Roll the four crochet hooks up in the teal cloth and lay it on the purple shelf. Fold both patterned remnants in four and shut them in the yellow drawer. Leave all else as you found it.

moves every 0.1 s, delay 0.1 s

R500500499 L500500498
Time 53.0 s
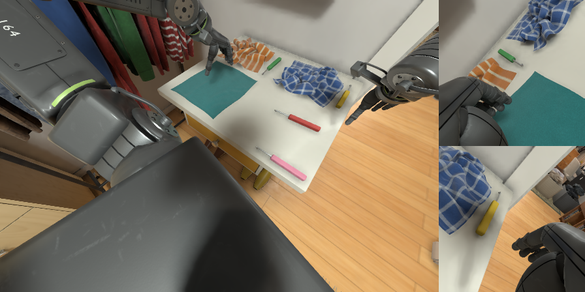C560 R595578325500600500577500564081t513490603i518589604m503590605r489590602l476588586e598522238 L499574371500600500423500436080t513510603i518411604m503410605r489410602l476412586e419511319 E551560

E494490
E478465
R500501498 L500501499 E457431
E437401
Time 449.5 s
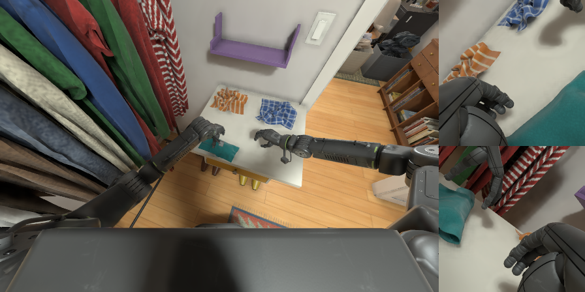C558 R550647354470591527432459561030t513518604i517560605m503560606r490561602l477563592e621572284 L500649357500600500452500412073t512502605i518418606m503415606r489416602l477416588e440614284 E500557

L503516501t500497501i500502501m500502500
L502514500t500494501i500504501m500503500
L501512500t500491501i500505501
L501511500i500504500m500502500
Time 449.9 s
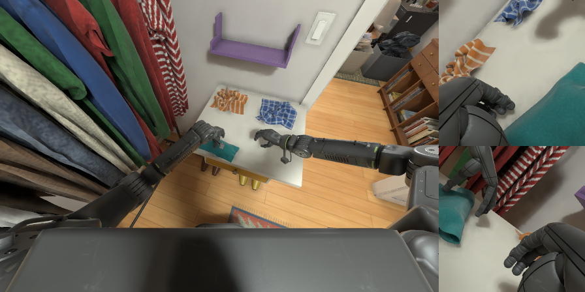C558 R550647354470591527432459561030t513518604i517560605m503560606r490561602l477563592e621572284 L501654358500600500452500412063t513496607i518422607m504417606r489416602l477416588e441615283 E500557

L501510500t500496500
L502510499t500511498i500493499m500499500
L501508499i500493499
L501506499
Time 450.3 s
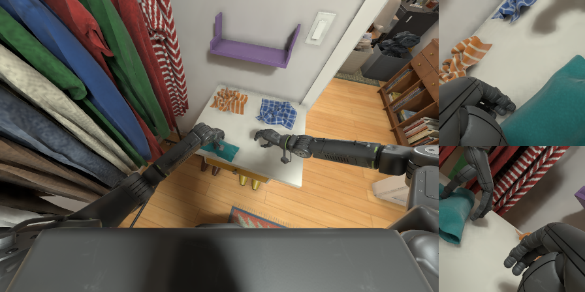C558 R550648354470591527432459561030t513518604i517560605m503560606r490561602l477563592e621572284 L501657358500600500452500412066t513497606i518420606m504418606r489416602l477416588e441615283 E500557

L501504500
hold
hold
hold
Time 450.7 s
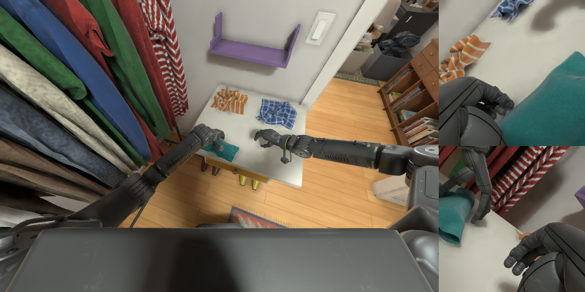C558 R550647354470591527432459561030t513518604i517560605m503560606r490561602l477563592e621572284 L501658358501600500452501412074t513504605i518417606m504417606r489416602l477416588e441615283 E500557

Lt500498500i500501500m500502500r500503500l500502501
Lt500496500i500504500m500504500r500506500l500504502
hold
Lt500497500m500504500r500506500l500504502
Lt500497500i500503500m500504500r500506500l500504502
Lt500497500m500505500r500505500l500504502
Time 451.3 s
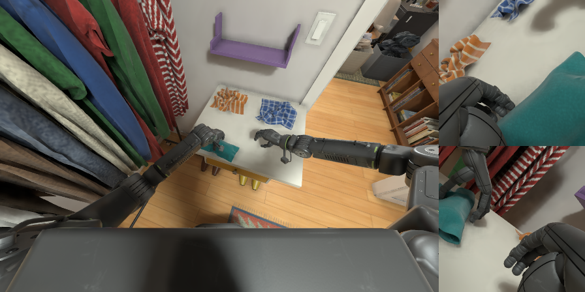C558 R550647354470591527432459561030t513518604i517560605m503560606r490561602l477563592e621572284 L501658358501600500452501412065t513500605i518421606m504422606r489423602l477421590e441615283 E500557

Lt500497500i500503500m500505500r500505500l500504501
Lt500497500i500503500m500505500r500505500l500505501
Lt500497500m500505500r500505500l500504500
Lt500497500i500503500m500505500r500505500l500501499
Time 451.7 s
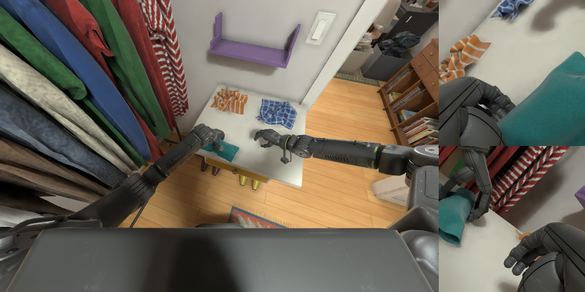C558 R550647354470591527432459561030t513518604i517560605m503560606r490561602l477563592e621572284 L501658358501600500452501412058t513497605i518425606m504427606r489429602l477428593e441615283 E500557

Lt500497500m500505500r500505500l500499499
Lt500497500i500503500m500506500r500505500l499498498
Lt500497500i500503500m500506500r500505500
Lt500497500m500506500r500505500
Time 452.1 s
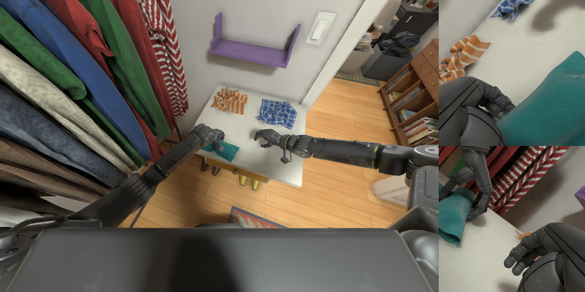C558 R550647354470591527432459561030t513518604i517560605m503560606r490561602l477563592e621572284 L501658358500600500452501412051t513494605i517428606m504433606r489434602l478431593e441615283 E500557

Lt500496500i500503500m500506500r500505500l500502499
Li500503499m500506499r500505500l500505500
Li500504500m500507499r500505500l500506500
Lt499501500i500505500m500507499r500506500l500506500
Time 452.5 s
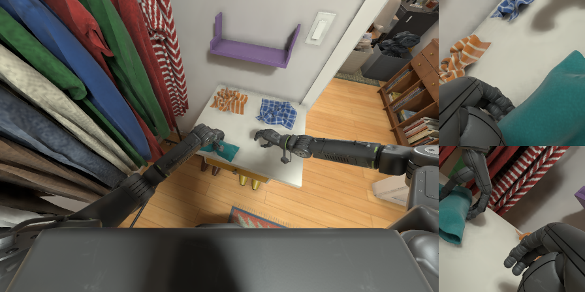C558 R550647354470591527432459561030t513518604i517560605m503560606r490561602l477563592e621572284 L501658358500600500452501412047t513494605i517431606m504438606r489439602l477433592e441615283 E500557

Li500505500m500507499r501506500l500505500
Li500505500m500501499r501506499l500505500
Lt499500500i500505500m500500499r500507499l500505500
Li500505500l500505500
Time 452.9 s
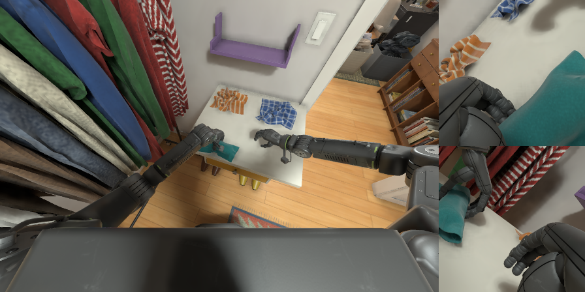C558 R550647354470591527432459561030t513518604i517560605m503560606r490561602l477563592e621572284 L501658358500600500452501412046t513498605i517437605m503442606r489443603l477440592e441615283 E500557

Li500506500r500506499l500505500
Lt499499500i500506500r501507499l500505500
Li500506500l500505500
Lt499498500i500507499r501507499l500505500
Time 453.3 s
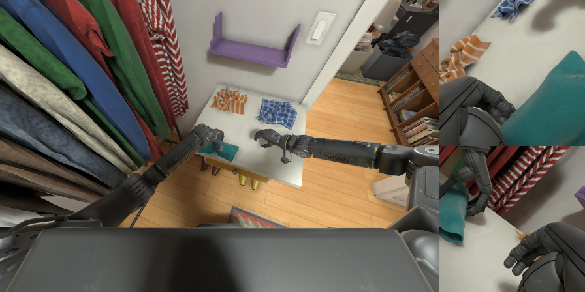C558 R550647354470591527432459561030t513518604i517560605m503560606r490561602l477563592e621572284 L501658358501600500452501412047t513501604i517443606m503441605r489447603l477446592e441615283 E500557

Li500508499r500507499l500505500
Lt499498500i500508499r500502499l500505500
Lt499494501i500504499m500501500r500501499l501497500
Lt499487501i500507497m500502499
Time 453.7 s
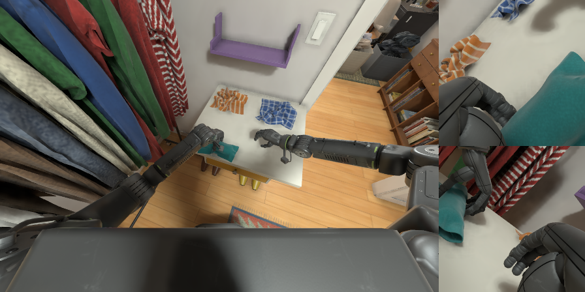C558 R550647354470591527432459561030t513518604i517560605m503560606r490561602l477563592e621572284 L501658358501600501452501412047t514503604i518445606m503441605r489449603l476452592e441615283 E500557

Lt499481501i500510497m500504499
Lt500480501i499511497r501502499l500499500
Li499511497r501503499
hold
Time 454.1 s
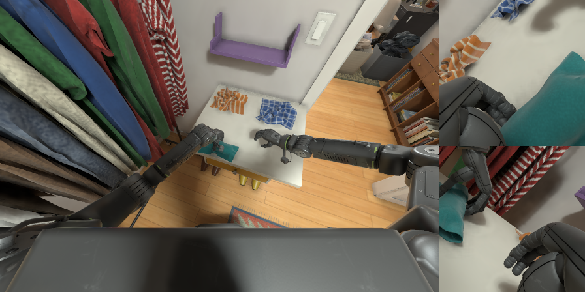C558 R550647354470591527432459561030t513518604i517560605m503560606r490561602l477563592e621572284 L501658358501600500452501412044t514501604i518444606m503445604r489447603l477448592e441615283 E500557

hold
hold
hold
L502501500
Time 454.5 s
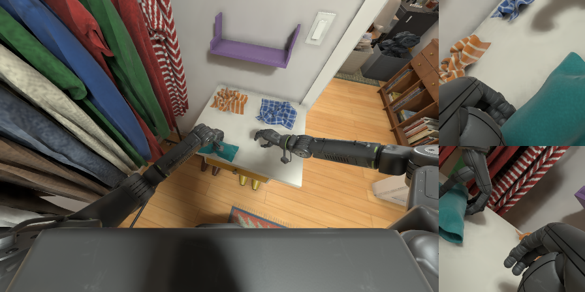C558 R550647354470591527432459561030t513518604i517560605m503560606r490561602l477563592e620572284 L501658358501600500452501412044t514501605i518444606m503445604r489447603l477448592e441615283 E500557

Lt499482500
hold
hold
hold
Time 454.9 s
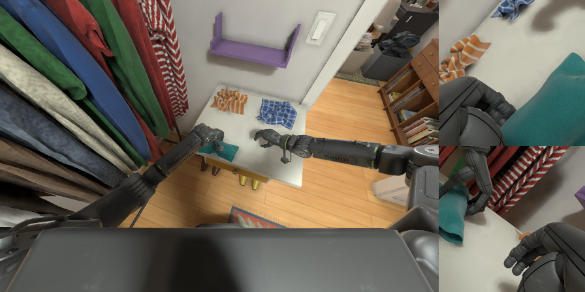C558 R550647354470591527432459561030t513518604i517560605m503560606r490561602l477563592e621572284 L501658358500600500452501412044t514501604i518444606m503444604r489447603l477448592e442615283 E500557

hold
R503501501
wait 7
L501499500
L502498500
L502496500
L502496500
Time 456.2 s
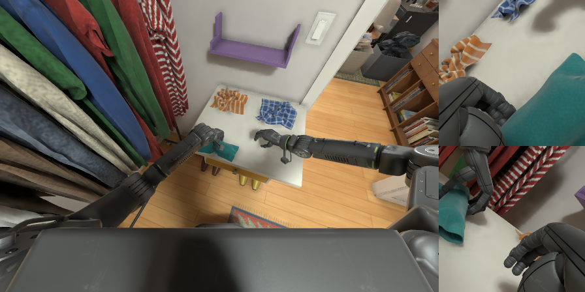C558 R550647353470591527432459561030t513518604i517560605m503560606r490561602l477563592e621572284 L501657358500600500452501412044t514501604i518444606m503444604r489447603l477448592e442615283 E500557

L501495500
L501494500t499482500
L502493500
L502492500
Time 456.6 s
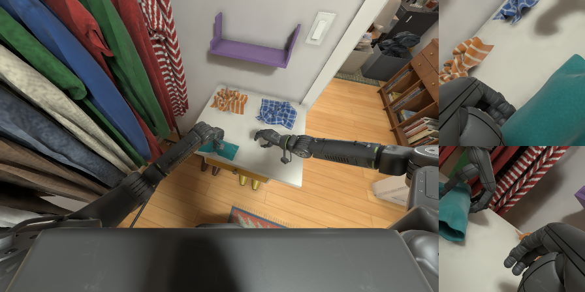C558 R550647353470591527432459561030t513518604i517560605m503560606r490561602l477563592e621572284 L501655358501600501452501412044t514501604i518444606m503444604r489447603l477448592e441615284 E500557

L502491500
L502490500
L502490501
L502490501
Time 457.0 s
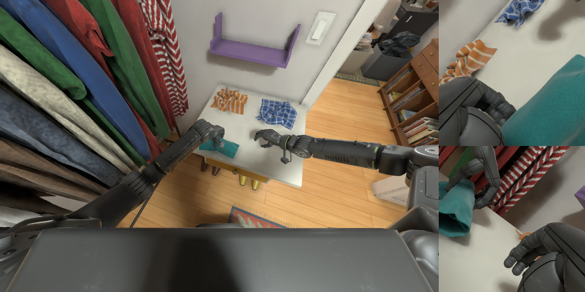C558 R550647353470591527432459561030t513518604i517560605m503560606r490561602l477563592e621572284 L501652359500600501452501412044t514501604i518444606m503444604r489447603l477448592e441614284 E500557

L502490501
L502492500
L501494500e486496502
L501497500
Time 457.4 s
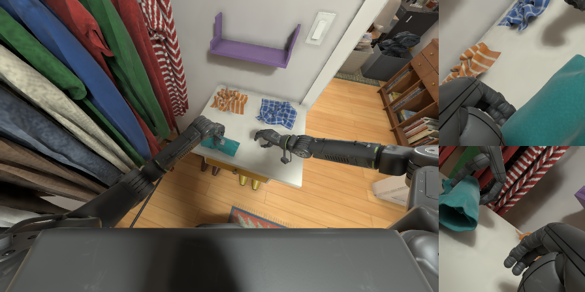C558 R550647353470591527432459561030t513518604i517560605m503560606r490561602l477563592e621572284 L501649359501600501452501412044t514501604i518444606m503444604r489447603l477448592e441613286 E500557

hold
hold
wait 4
R503499502e496502504 L502499499
R503494502e497496503 L502493499e489492497
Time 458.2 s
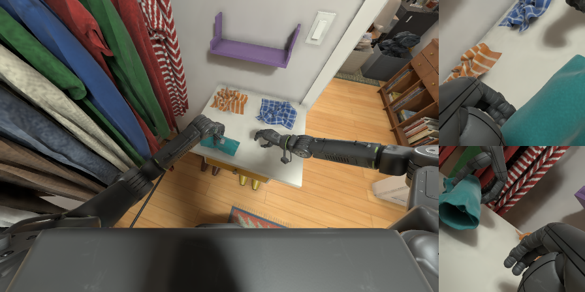C558 R550647353470591527432459561030t513518604i517560605m503560606r490561602l477563592e621572284 L501648359500600500452501412044t514501604i518444606m503444604r489447603l477448592e441612287 E500557

R503486502e497489503 L502485499e489484497
R503478501e498483501 L501477499e489477497
R503470501e499478500 L501470499e488473498
R504470501e499477500 L501470499e488472498
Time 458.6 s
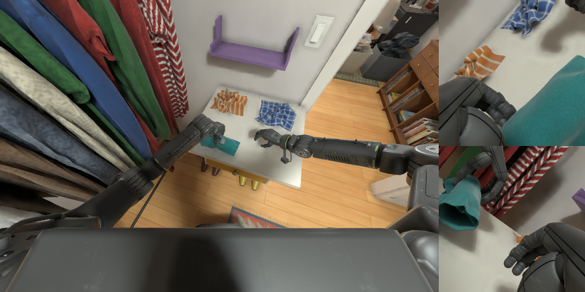C558 R550647353469591527432459561030t513518604i517560605m503560606r490561602l477563592e621571284 L501647359500600500452501412044t514501604i518444606m503444604r489447603l477448592e441612286 E500557

R504471502e498478501 L501471499e488472498
R504473503e497479502 L501473499e488473497
R504475503e497481502 L501475499e489474497
R504476502e497482502 L502476499e489474497
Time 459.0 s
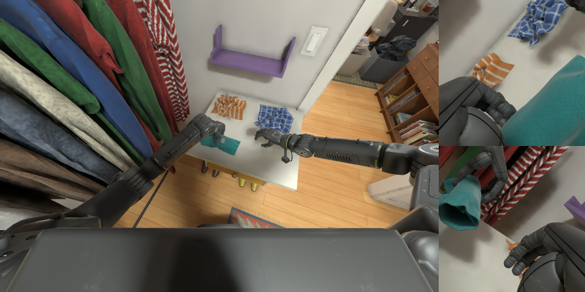C558 R550645353470591527432459561030t513518604i517560605m503560606r490561602l477563592e621569284 L501646359500600501452501412044t514501604i518444606m503444604r489447603l477448592e441611287 E500557

R504476502e497482501 L502476499e488474497
R503476502e496482502 L502476499e488474497
R503480502e495484503 L501480499e488475496
R503487502e494490503 L501487499e488481495
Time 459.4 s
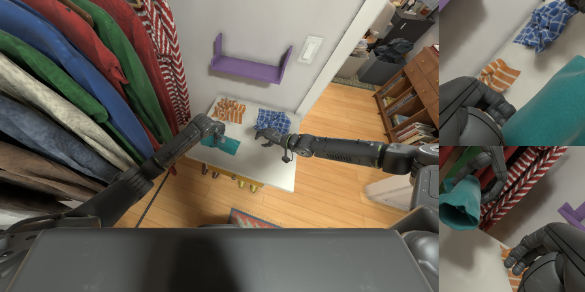C558 R551646353470591527432459561030t513518604i517560605m503560606r490561602l477563592e622570284 L502646359500600501452501412044t514501604i518444606m503444604r489447603l477448592e441612287 E500557

Re495498503 L501495499
R504500502
hold
hold
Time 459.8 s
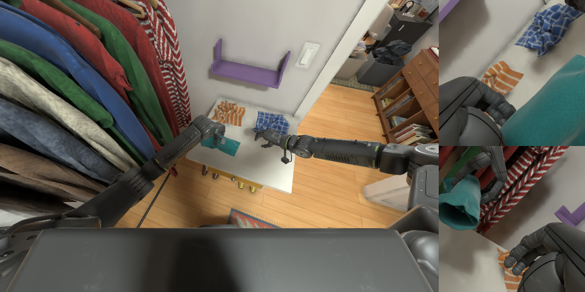C558 R551647353469591527432459561030t513518604i517560605m503560606r490561602l477563592e621571284 L502648359500600500452501412044t514501604i518444606m503444604r489447603l477448592e441612287 E500557

hold
B501500498
B507497491
B517492480
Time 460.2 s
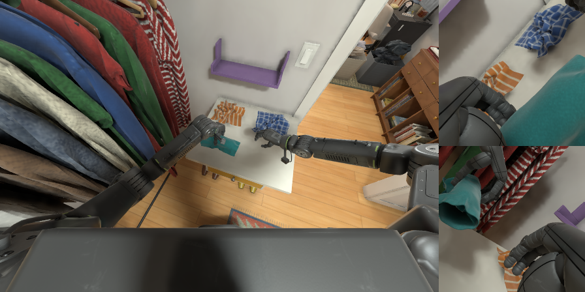C558 R551647354470591528432459561030t513518604i517560605m503560606r490561602l477563592e621571285 L502648359501600501452501412044t514501604i518444606m503444604r489447603l477448592e441612286 E500557

B528486467
B537481456
L505503504499500501500 B543478449
B546476445
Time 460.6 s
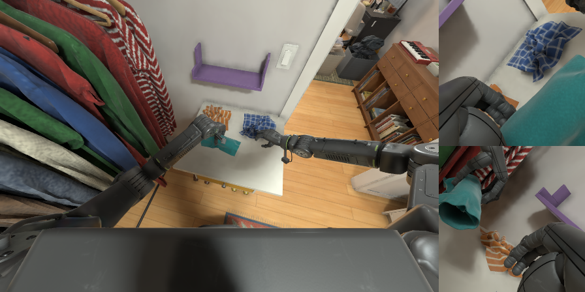C558 R551648354470591527432459561030t513518604i517560605m503560606r490561602l477563592e622571285 L502648360500600500452501412044t514501604i518444606m503444604r489447603l477448592e443612287 E500557

B546476443
B544477446
B539480452
B532484461
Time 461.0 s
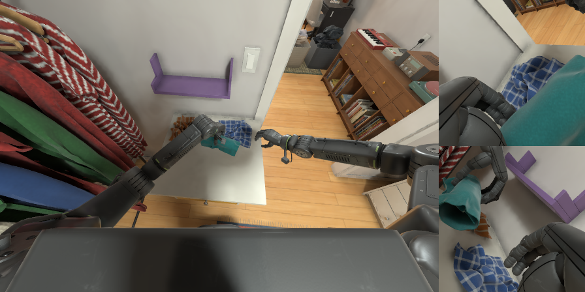C558 R551648353469591527432459561030t513518604i517560605m503560606r490561602l477563592e619571283 L502648359500600500452500412044t514501604i518444606m503444604r489447603l477448592e439612282 E500557

B522489472
B511494486
hold
hold
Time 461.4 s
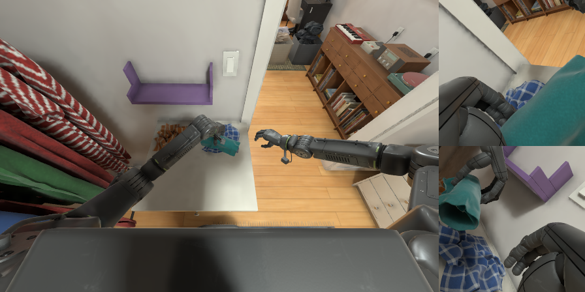C558 R550648352469591527432459561030t513518604i517560605m503560606r490561602l477563592e620571282 L501648358500600500452500412044t514501604i518444606m503444604r489447603l477448592e440612284 E500557

R502500499
hold
hold
R505502505 L503502501
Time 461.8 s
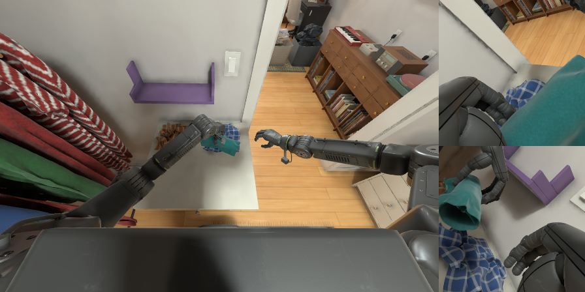C558 R551647353470591528432459561030t513518604i517560605m503560606r490561602l477563592e622571284 L502648360500600500452500412044t514501604i518444606m503444604r489447603l477448592e442612287 E500557

hold
hold
hold
hold
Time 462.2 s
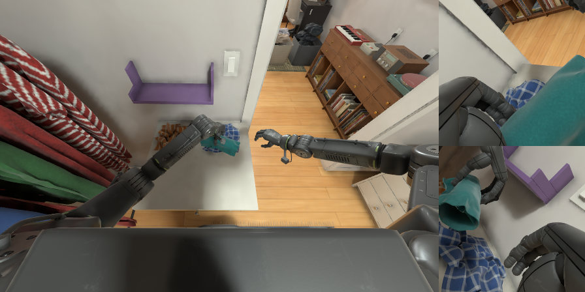C558 R550647353469591527432459561030t513518604i517560605m503560606r490561602l477563592e621571284 L502648359500600500452500412044t514501604i518444606m503444604r489447603l477448592e441612287 E500557

hold
L502500500
hold
hold
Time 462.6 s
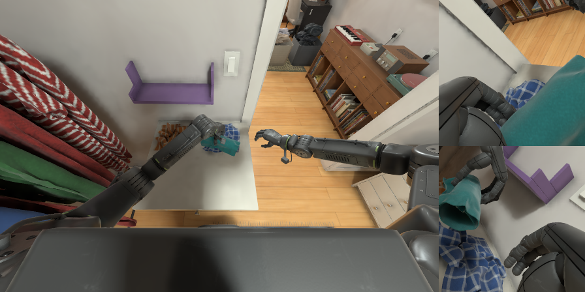C558 R550647353469591527432459561030t513518604i517560605m503560606r490561602l477563592e621571284 L502648359500600500452500412044t514501604i518444606m503444604r489447603l477448592e441612287 E500557

hold
hold
hold
L496495499501499500500
L490488500503497499500
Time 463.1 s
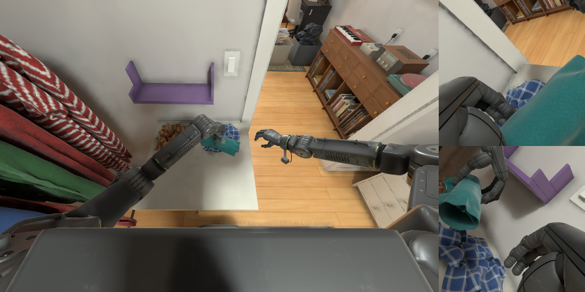C558 R550647353470591527432459561030t513518604i517560605m503560606r490561602l477563592e621571284 L502648359500600500452500412044t514501604i518444606m503444604r489447603l477448592e441612287 E500557

L481479500504495498500
L475472500505493498500
L471468500506492498500
L470466500506492498500
